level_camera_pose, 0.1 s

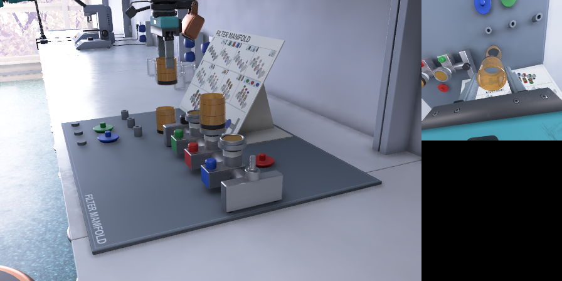R -125 179 1110, 0 100 0, -39 -1 92, 56. Base. Camera 391, -1 35 94, 100 2 0
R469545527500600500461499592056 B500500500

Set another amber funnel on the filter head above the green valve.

R476542512500600500461500592046
